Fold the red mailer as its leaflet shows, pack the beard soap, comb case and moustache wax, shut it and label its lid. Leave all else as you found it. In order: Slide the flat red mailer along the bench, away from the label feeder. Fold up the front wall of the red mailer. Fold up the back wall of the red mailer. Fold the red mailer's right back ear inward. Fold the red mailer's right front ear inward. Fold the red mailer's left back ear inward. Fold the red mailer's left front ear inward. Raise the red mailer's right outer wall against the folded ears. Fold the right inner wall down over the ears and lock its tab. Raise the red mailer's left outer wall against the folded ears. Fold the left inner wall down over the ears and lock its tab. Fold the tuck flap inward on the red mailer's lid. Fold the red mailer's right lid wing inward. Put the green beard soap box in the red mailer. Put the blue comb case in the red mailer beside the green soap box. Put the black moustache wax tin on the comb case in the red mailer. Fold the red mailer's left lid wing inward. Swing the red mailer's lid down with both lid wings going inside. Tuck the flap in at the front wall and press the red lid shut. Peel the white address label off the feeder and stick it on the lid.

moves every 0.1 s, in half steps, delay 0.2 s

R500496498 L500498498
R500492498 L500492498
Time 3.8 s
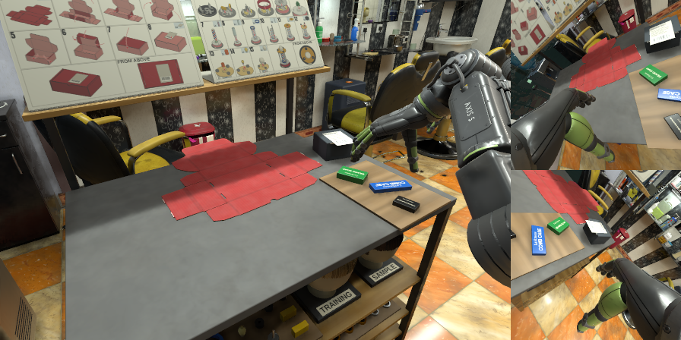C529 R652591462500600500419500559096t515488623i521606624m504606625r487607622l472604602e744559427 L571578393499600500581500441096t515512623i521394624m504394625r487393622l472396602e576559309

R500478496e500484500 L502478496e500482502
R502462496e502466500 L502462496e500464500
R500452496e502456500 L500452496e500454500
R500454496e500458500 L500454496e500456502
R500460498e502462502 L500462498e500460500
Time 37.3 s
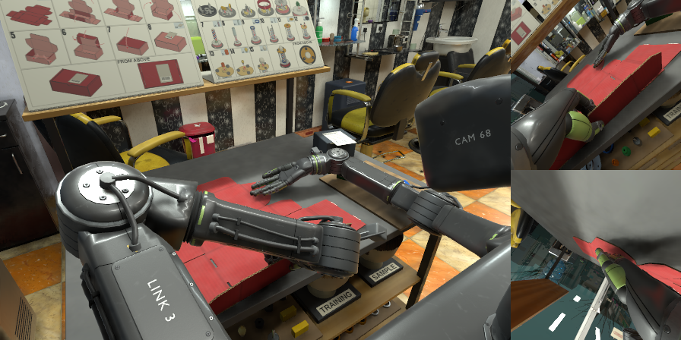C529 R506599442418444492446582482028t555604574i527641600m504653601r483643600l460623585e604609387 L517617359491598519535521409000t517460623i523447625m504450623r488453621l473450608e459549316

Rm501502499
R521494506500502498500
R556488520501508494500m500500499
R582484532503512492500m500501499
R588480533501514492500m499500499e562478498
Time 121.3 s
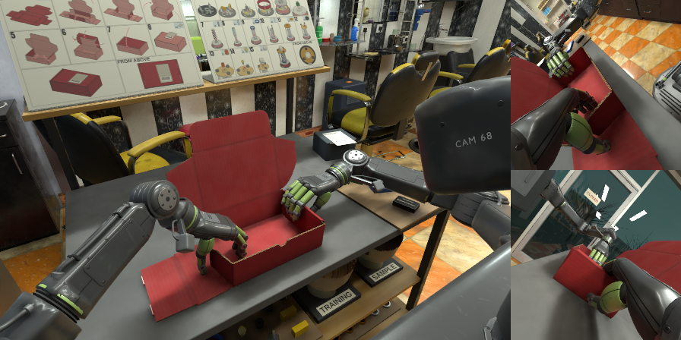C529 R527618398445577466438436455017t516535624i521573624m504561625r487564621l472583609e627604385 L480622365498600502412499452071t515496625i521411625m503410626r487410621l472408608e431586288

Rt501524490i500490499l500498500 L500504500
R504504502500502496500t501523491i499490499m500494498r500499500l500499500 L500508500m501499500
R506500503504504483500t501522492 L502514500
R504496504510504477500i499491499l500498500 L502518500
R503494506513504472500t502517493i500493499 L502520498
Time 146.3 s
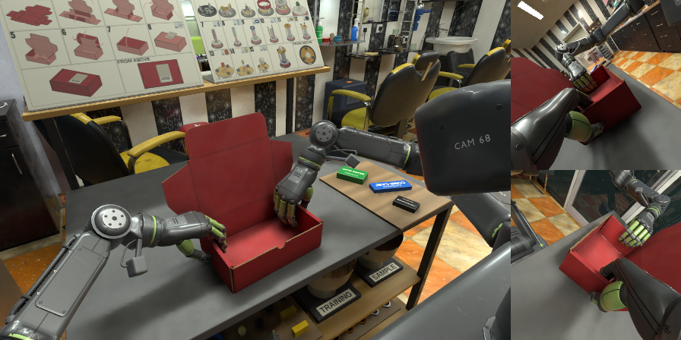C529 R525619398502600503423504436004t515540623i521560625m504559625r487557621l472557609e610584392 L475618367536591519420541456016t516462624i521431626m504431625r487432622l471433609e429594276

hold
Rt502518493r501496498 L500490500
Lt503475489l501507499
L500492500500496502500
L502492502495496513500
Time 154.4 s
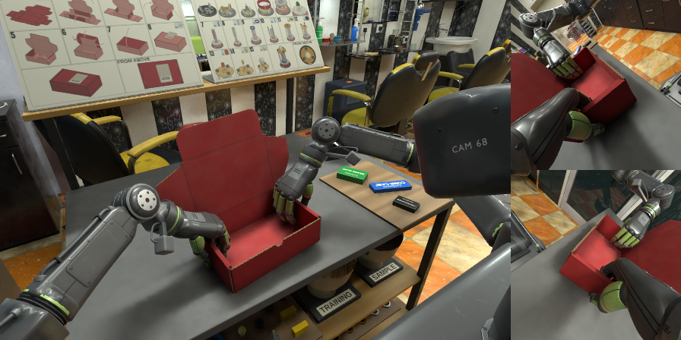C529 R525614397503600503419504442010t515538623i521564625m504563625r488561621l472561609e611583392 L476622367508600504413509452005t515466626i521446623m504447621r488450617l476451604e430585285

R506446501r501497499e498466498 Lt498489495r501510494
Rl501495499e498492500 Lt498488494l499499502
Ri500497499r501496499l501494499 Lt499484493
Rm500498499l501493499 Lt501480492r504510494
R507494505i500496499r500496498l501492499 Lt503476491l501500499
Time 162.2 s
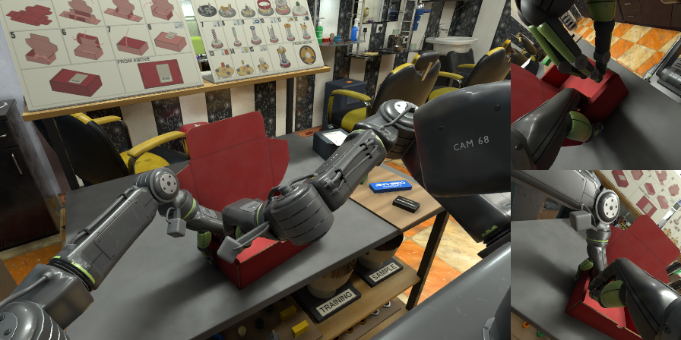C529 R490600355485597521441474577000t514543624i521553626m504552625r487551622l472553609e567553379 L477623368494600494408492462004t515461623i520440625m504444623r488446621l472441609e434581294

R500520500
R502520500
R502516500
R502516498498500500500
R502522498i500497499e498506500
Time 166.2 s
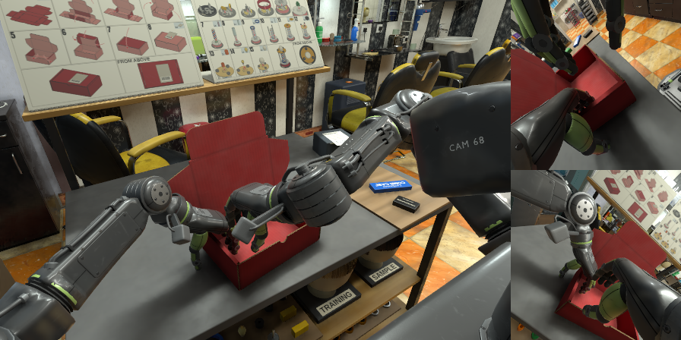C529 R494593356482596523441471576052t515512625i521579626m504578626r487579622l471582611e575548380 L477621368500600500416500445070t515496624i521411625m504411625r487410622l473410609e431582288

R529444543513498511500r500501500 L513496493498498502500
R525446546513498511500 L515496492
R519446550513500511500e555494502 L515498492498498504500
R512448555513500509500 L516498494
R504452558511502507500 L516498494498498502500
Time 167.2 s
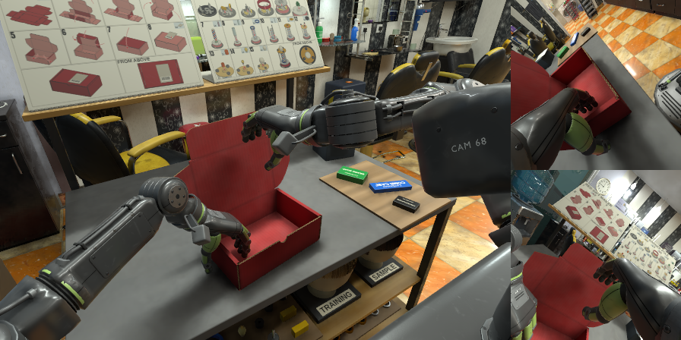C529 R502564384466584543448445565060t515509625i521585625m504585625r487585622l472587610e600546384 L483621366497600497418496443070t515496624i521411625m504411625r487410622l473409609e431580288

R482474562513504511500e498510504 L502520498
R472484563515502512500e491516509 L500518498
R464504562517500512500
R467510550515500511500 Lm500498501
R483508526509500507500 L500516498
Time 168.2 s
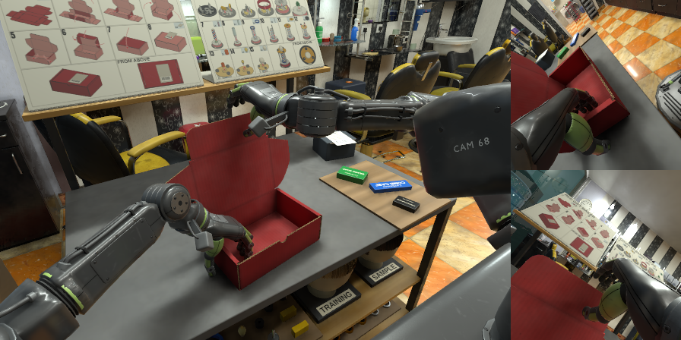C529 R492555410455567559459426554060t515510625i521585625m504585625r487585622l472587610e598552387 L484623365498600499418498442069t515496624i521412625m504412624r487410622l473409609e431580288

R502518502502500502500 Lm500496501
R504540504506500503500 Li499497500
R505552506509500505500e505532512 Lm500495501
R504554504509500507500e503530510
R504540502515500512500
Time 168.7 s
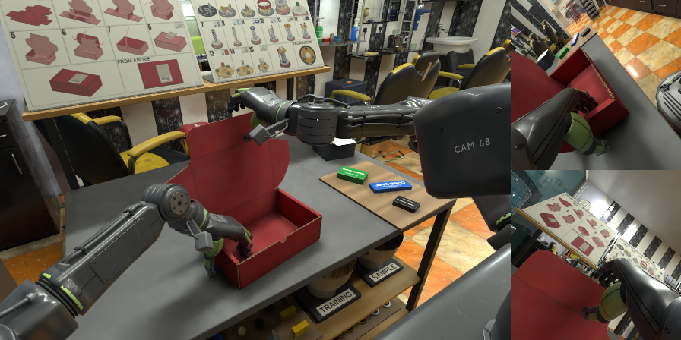C529 R492559410454566560460424552060t515510625i521585625m504585625r487585622l472587610e599555388 L484623365498600499418498442070t515496624i521412626m504412625r487410622l473409609e431580287

R504528500524500518500
R504530500528500521500l501494501 Li499497499m500495501
R502534502528500521500i500496501l501492502
R500544502526500521500t500499500l501490502e489552509
R502556500526500519500i500492501l500491502
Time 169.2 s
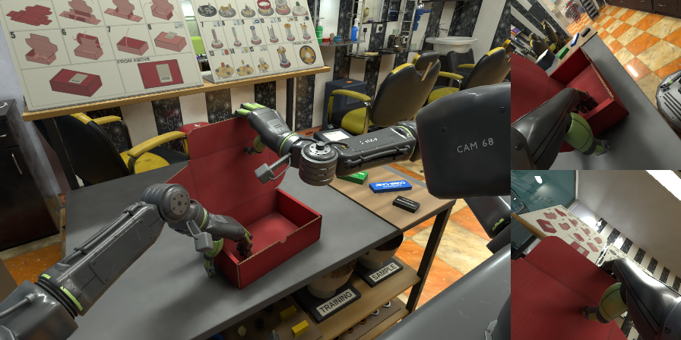C529 R493565410446545571472411536062t515510624i521589625m504585625r487585622l472594607e600565391 L484623365498600499418498442070t515496624i521411626m504411625r487410622l473409609e431580287

R502566498520500516500i499491501l500490502
R502562498511500511500l500492502 Li501500500m501494502
R500560504502500504500i500495500e490536501
R497552508496500498500l500494502e494522501 L500516498494500505500
R502508500494500497500m500499500e502498500 Li500501500m500493502
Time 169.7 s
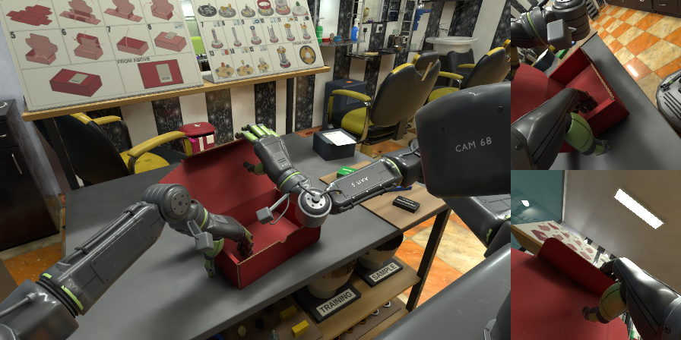C529 R493577409441521578487402517059t515509624i521583626m504585625r487585622l472587609e597578392 L484623365498600499418498442071t515496624i520409625m504412625r487410622l473409609e431580287

R511450489l500501500e512468499
R521418474493502495500i500498500l500504499e522446498 Lm499493502
R530412463487502491500l500505499e528438495
R546432457483500488500i500503500e539444492 Li500502501
R566454455481500488500e553452488 Lm499492503
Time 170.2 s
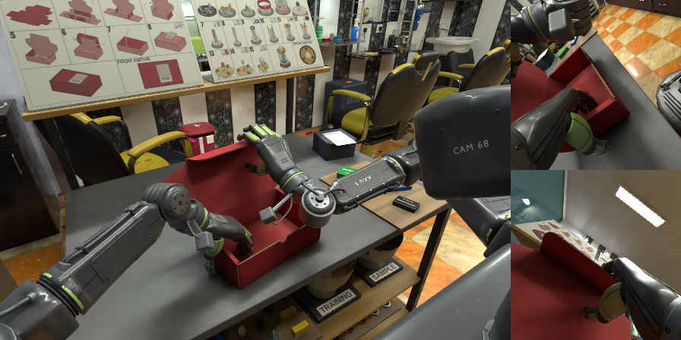C529 R496573407442526577484403520058t515509624i521581626m504584626r487585622l473584610e599574392 L484623365497600499419497442071t515496624i521409625m505412625r487410622l473409609e431580288

R580474456481500488500i500502500e565464485
R584486459483500488500e571474483 Li500502500
R556494474489500491500 Lm499491502
R521498492
Li500499500
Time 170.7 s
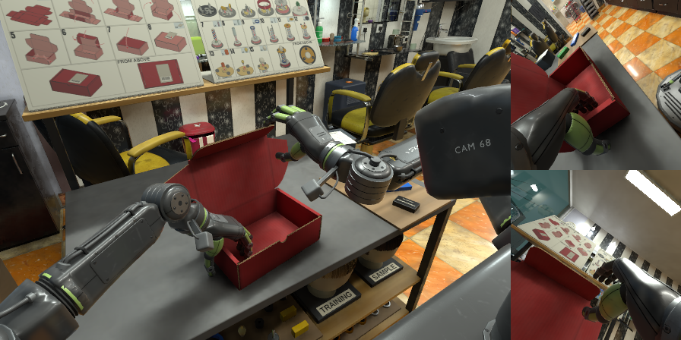C529 R514562395446545571473411536060t515509624i521584626m504584626r487585622l472587609e614563389 L484623365497600499418497442070t515496624i521411626m504412626r487410622l473409609e431580287

hold
Lm499490502
Lm499490501
R500498502
R500498504
hold
Lm499490501
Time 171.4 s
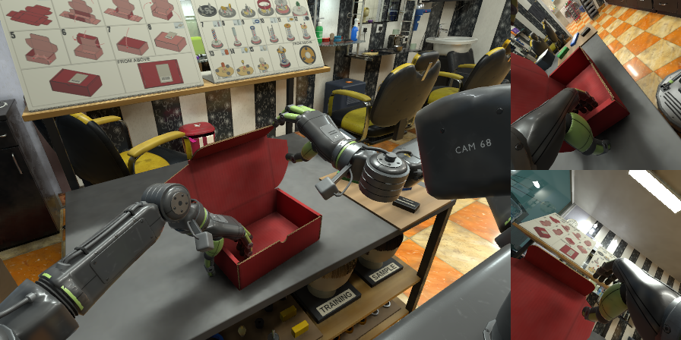C529 R516562394447547570472412537060t515509624i521584626m504584626r487585622l472587609e617562388 L484623365497600499418497442070t515496624i521411626m504411625r487410622l473409609e431580287

R500500502
hold
R507504509496494498500
R525512526487478493500 Lm499489501
R540518540479466488500
R547522545474462487500
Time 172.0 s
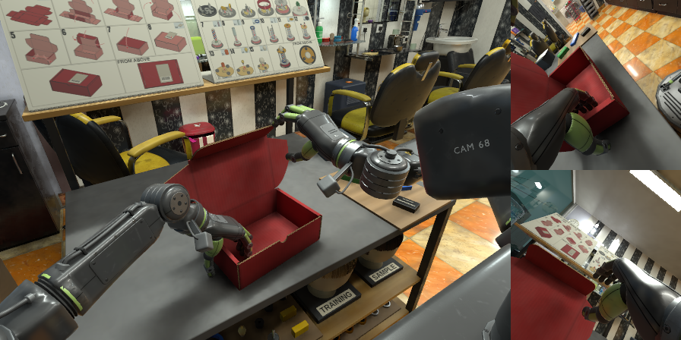C529 R517563395445549567469413538060t515509624i521584626m504584626r487585622l472587609e619563388 L484623365498600499418497442071t515496624i521410626m504410625r487410622l473409609e431580287

R545522542475460489500
R540520540477462488500e577506452 Li500500499
R536516537479464490500e554486458 Lm499492501
R529510529483472494500e531482471 Lm499493502
R523508524487480495500 Lm499494502
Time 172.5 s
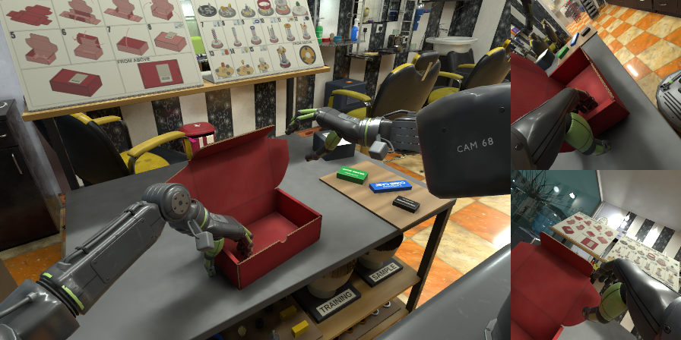C529 R527570405435568533444427540060t515509624i521584626m504584626r487585622l472587609e646568377 L484623365497600499419497442072t515496624i521411625m504408625r487410622l473409609e431580287

R516508520487482495500 Li500500501m499495502
R516508520487484495500 Lm499496502
R518512522487482493500
R521514526487476491500e493536515 Lm499497502
R523514528485472491500e484542522 Lm500498502
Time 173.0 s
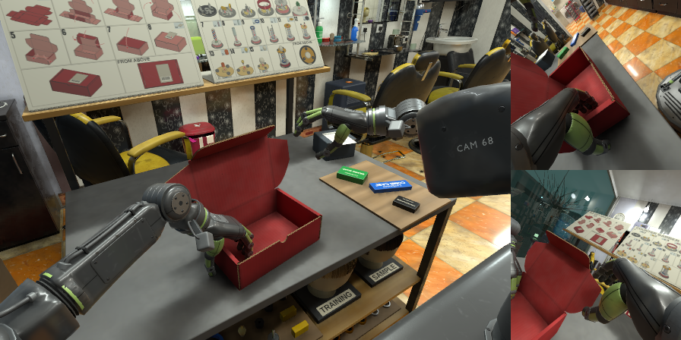C529 R533573411435575512433436537060t515509624i521584626m504584626r487585622l472587609e651565373 L484623365497600499418497442072t515496624i521411625m504407625r487410622l473409609e431580287

R527520531481468490500
R532522537479464488500 Lm500498502
R532520541477462488500 Lm500499502
R532522541477460488500
R513530551483470492500e422524542
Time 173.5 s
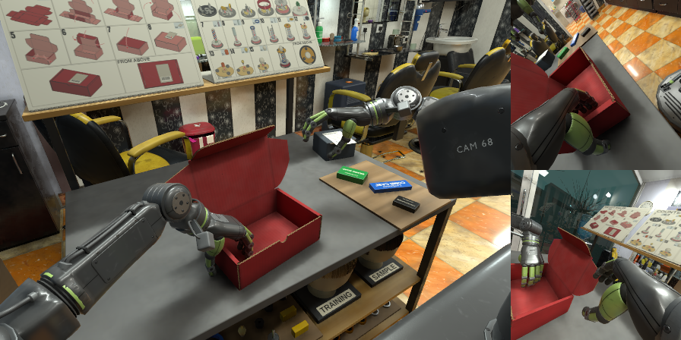C529 R541578418442580485420447527060t515509624i521584626m504584626r487585622l472587609e646573379 L484623366497600499418498442072t515496624i521411626m504408625r487410622l473409609e431580287

R485542566e410538545 Lm500499502
R457554567e409532537 Lm500500502
R437552555500500498500e406520528
R429538515
R426524469 Lm499500502
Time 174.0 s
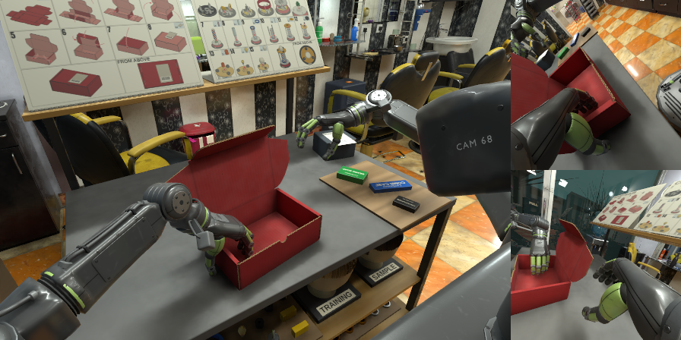C529 R540588433452580463412454515060t515509624i521584626m504584626r487585622l472587609e624580389 L484623366497600499418498442071t515496624i521411626m504409626r487410622l473409609e431580287

R454506444
R500498446
R529494451 Lm499501502
R535498452e564498479 Lm499502501
R529502451
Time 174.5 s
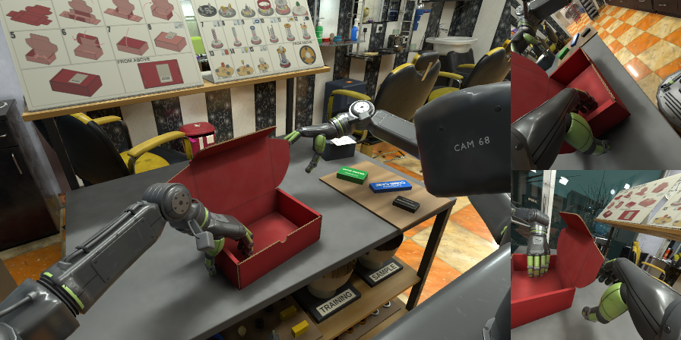C529 R528593427453580463412455515060t515509624i521584626m504584626r487585622l472587609e621583390 L484623366498600500418498442071t515496624i521411626m504409626r487410622l473409609e431580287

R523506447
R512508442
R496504442i501498500
R477498448i501498499 Lm500502502
R458488460
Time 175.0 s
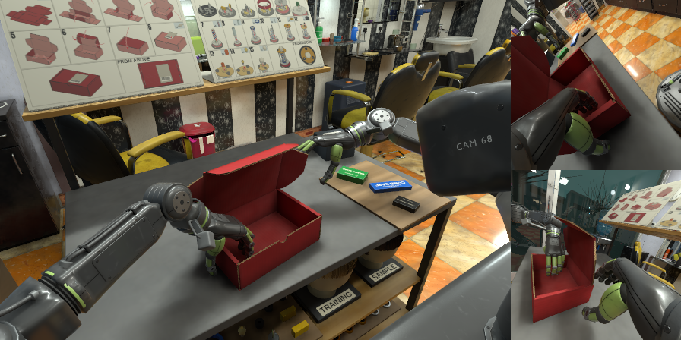C529 R535595414452580464412455516060t515509624i520585626m504584626r487585622l472587609e636584384 L485623366498600499418498442071t515496624i521411626m504410625r487410622l473409609e431580288

R445484475i502500500 Lm500502501
R440484488i502502500e462486520
R455488495i502504501
R476492496i501504500
Rm501504500
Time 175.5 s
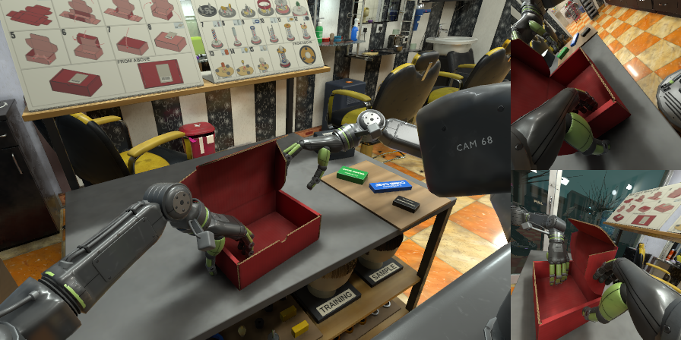C529 R524593405452580464412455516058t515509624i521582625m503582625r487585622l472587609e633583386 L484623366497600499418498442070t515496624i521411626m504411625r487410622l473409609e431580288

Ri499501500 Li501499500
Rm502505500 Lt500497500i501500499m500503501r500501500l500501500
R513496511t500488500i499514500m502517500r500512500l500510497 Lt500495501i500501500m500502501r500505500l500504501
R538496532500496500500t501485500i500520499m502526499r500515500l500515494 Lt501484500i500507500m500504500
R550498555500496500500t500485500i500519499m501522499 Lt501474498i500513500m501508500
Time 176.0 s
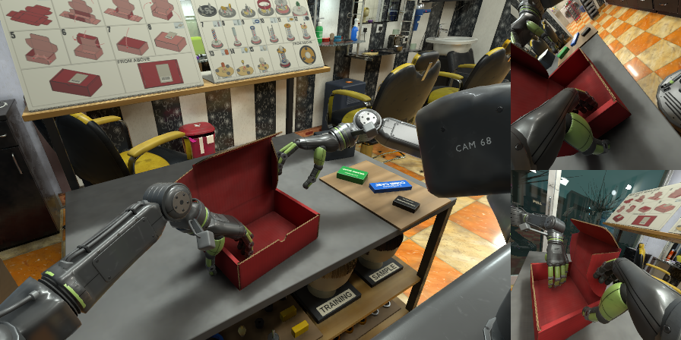C529 R523592405452580464412455516060t515509624i521585625m504583625r487585622l472587609e631582387 L484623366497600499419497442069t515495624i521412625m504411625r487410622l473411609e431580288

R547500566t500490499i500512498m499508500r500509500 Lt502472496i500516500m501510500l499498499
R548504557503506492500i500503499m499499500l499504498 L495488492t499508500i500504500m501504501
R556506540508516481500i500498501m499496501r500503500e525478489 L497446494t499512500i500504500m500501501e503488506
R565508529511522475500i500497501e540470482 L500406496498496502500m500498500e504456504
R567506525511524473500e540474478 L495396490502490496500t500507500i500498500m500499500
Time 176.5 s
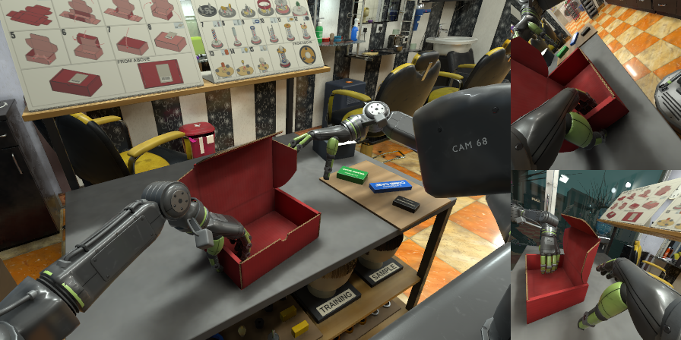C529 R536593420455582465411458517096t515491624i521606624m504605625r487603622l473600605e632583386 L484621365497600497419496442046t515480624i521419625m504418625r487415622l473417611e431580288

R565508523511524473500e530478483 L482412486505484489500t500501500
R561510526511522473500i500499500e526480483 L468440481506478481500t500499500
R561510526509524473500 L462462478506474477500
R559508526509524473500 L462474478507474475500
R563512526511524473500 L463482476508474477500
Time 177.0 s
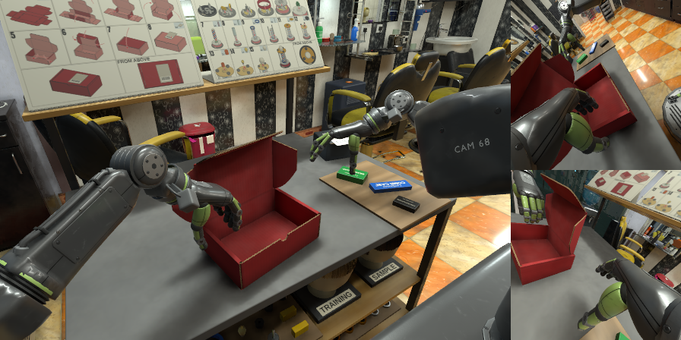C529 R553596429469593482408476532096t515490624i521603625m504603626r487603622l472601604e642577381 L481600363505600500426504433060t515492624i521416625m504416625r487415622l473417611e430572282

R563510526511522473500 L463484476508474477500
R563510528511522473500 L464486478508474477500
R561510528511522473500 L464486478507476475500
R544508520508518479500 L462488478507476475500
R519502508 L463488476508474477500
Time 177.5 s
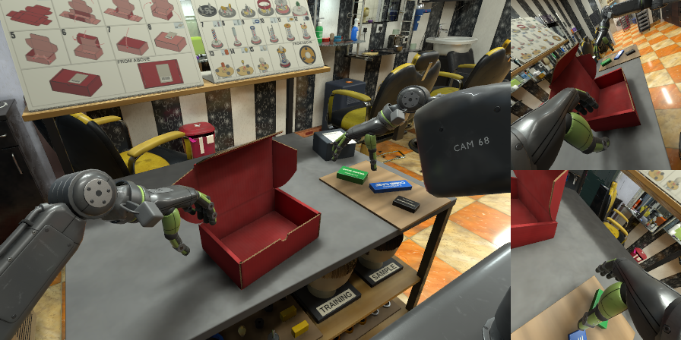C529 R572600438494600497415496553096t515490624i521602625m504603626r487603622l472601604e647574378 L470595357527595513450525417060t515491624i521416625m504416625r487415622l473417611e426577264

L463488476508474477500
L464486478508474477500
L464486478508474477500
L465488475508474477500
L476490482506482483500
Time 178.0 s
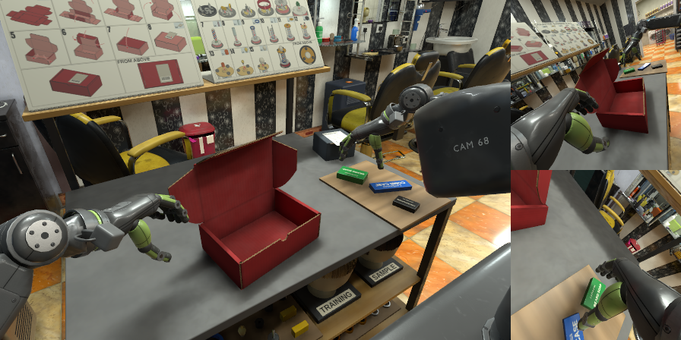C529 R577601441500600500418500558096t515490624i521602625m504603626r487603622l472601604e648574377 L461591352542586529480540411060t515491624i521416625m504416625r487415622l473417611e427581246

L489494491503492492500
hold
hold
hold
hold
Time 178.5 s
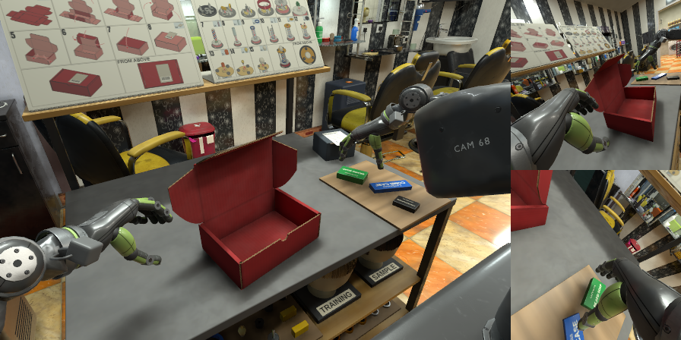C529 R577601441500600500418500557096t515490624i521602625m504603626r487603622l472601604e648574377 L457589349547580537494545411060t515491624i521416625m504416625r487415622l473417611e429581237

R500496496 L502498498
R499496494 L504496496
hold
L502498496
R502498498
hold
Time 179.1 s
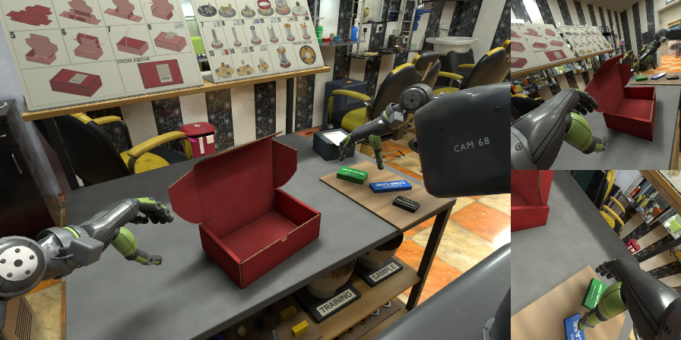C529 R576601440500600500418500557096t515490624i521602625m504603626r487603622l472601604e648574377 L457589349547580537494545411060t515491624i521416625m504416625r487415622l473417611e429581237

R500500502t500499500i500502500m500501500r500502500l500502499
R500510524
R503524548r500501500
R504536556
R503542550e474502517
R503552530 Le502498500
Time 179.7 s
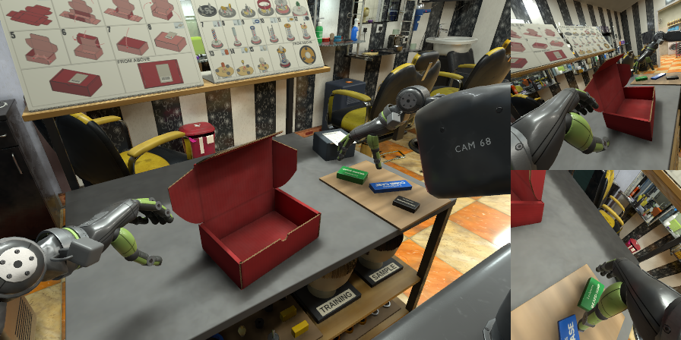C529 R577603444500600500418500557096t515490624i521605625m504604626r487605622l472603603e645574379 L457589348547580537494545411060t515491624i521416625m504416625r487415622l473417611e430581237

R501556510502500500500
R502548500
R502532498
R500514498
hold
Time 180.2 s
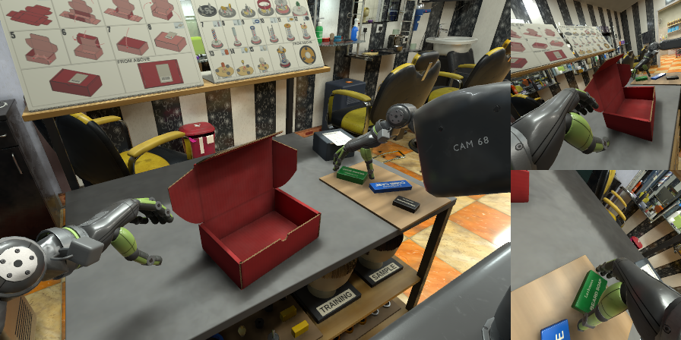C529 R577618453500600500418500557096t515490624i521604625m504604626r487605622l472603603e642577381 L457589349547580537494545411060t515491624i521416625m504416625r487415622l473417611e430581237

hold
Rt500507501i500494501m500496500r500496500l500496502
Ri500493501
Rt500507501m500496500r500496500
Rt500504500i500496500m500496500r500496500
Rt500503500i500496500m500495500r500496500
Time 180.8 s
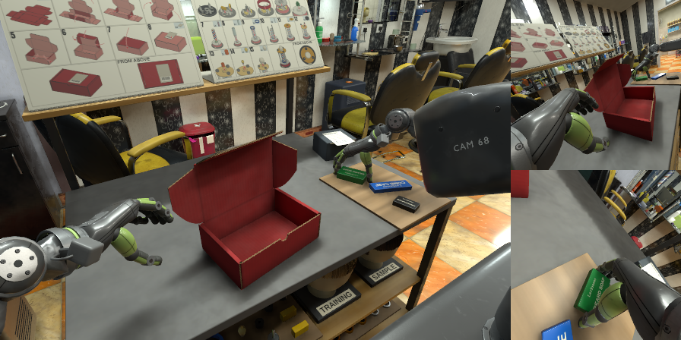C529 R577620453500600500418500557090t515495625i521599626m504601625r487602622l472600605e642578381 L457589349547580537494545411060t515491624i521416625m504416625r487415622l473417611e430581237

Rt500503500i500496500r500496500
Rt500498500i500501500m500495500r500496500l500504498
Rm500495500r500495500
Rt500499500m500495500
Rt500503500i500499500m500501500r500496500
Rt500510501i500496500m500501500r500501500
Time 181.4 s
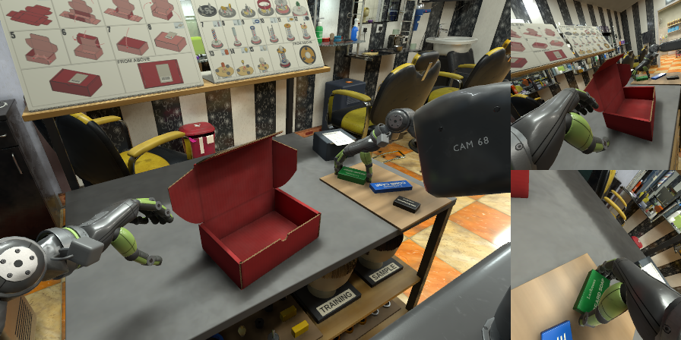C529 R577620453500600500418500557085t515495624i521597626m504595625r487594622l472603603e642578381 L457589349547580537494545411060t515491624i521416625m504416625r487415622l473417611e430581237

Rt500515502i500493501m500499500r500499500
Rt500515502i500494501m500497500
Rt499513501i500493501m500495500
hold
hold
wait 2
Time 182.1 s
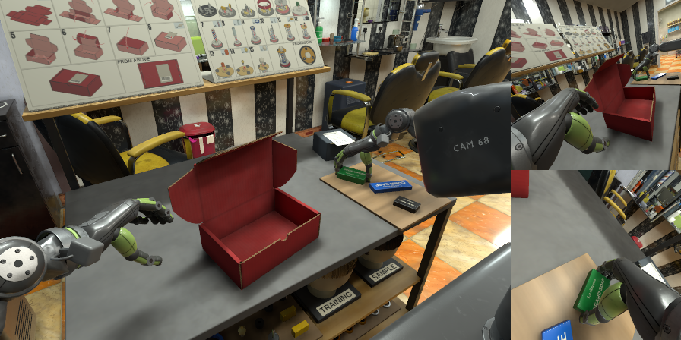C529 R577620453500600500418500557081t515499625i521595626m504595625r487595621l472603603e642578381 L457589349547580537494545411060t515491624i521416625m504416625r487415622l473417611e430581237

R502496498
R502486498
R500470496
R490440485500502500500
R480422466500506500500
R466434439500510500500
R453460416500514500500
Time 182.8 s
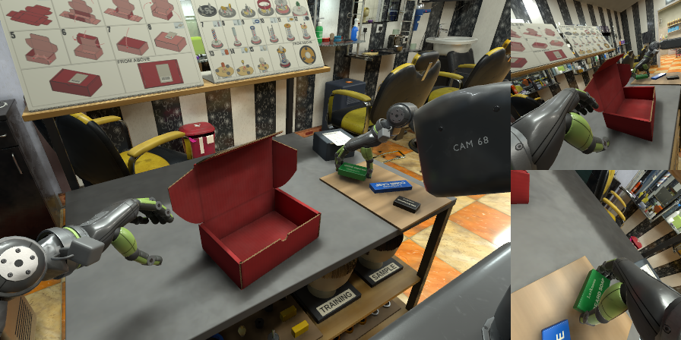C529 R576614452500600500418500558081t515499625i521595626m504595625r487595621l472603603e642576381 L457589349547580537494545411060t515491624i521416625m504416625r487415622l473417611e430581237

R446474407500516500500
R446478405500516500500
R444478407500516500500
R444478407498516500500
R442480405498516500500e479474510
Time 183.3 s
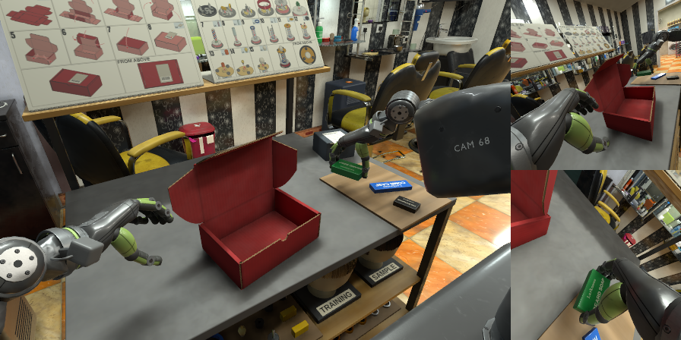C529 R566603433500600500425500566081t515499625i521595626m504595625r487595621l472603603e647572378 L457589349547580537494545411060t515491624i521416625m504416625r487415622l473417611e430581237

R440482408498514500500e467470515
R433484416498510500500e454470523
R426490421500506500500e440466526
R420494426500504500500
R417498432
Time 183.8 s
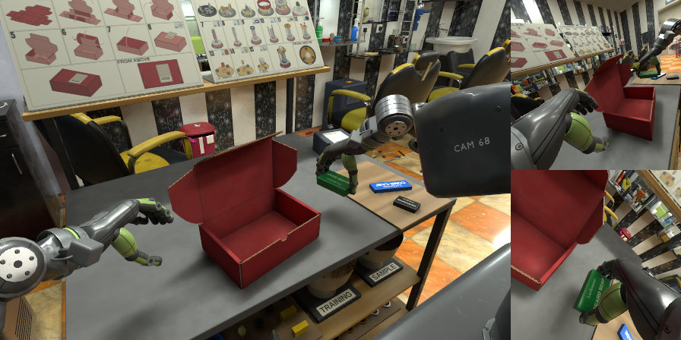C529 R549598406500600500436500577081t515499625i521595626m504595625r487595621l472603603e639566381 L457589349547580537494545411060t515491624i521416625m504416625r487415622l473417611e430581237

R413498437
R411500439
R408502445e397472511
R405504452e392474503
R405504456e393482497
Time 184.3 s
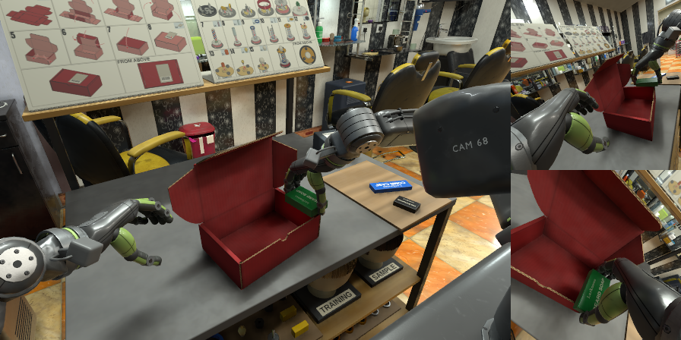C529 R525598387500600500437500578081t515499625i521595626m504595625r487595621l472603603e615558388 L457589349547580537494545411060t515491624i521416625m504416625r487415622l473417611e430581237

R405506458e393490491
R403508458e390494483
R412506461e405496480
R447502473
R485498489
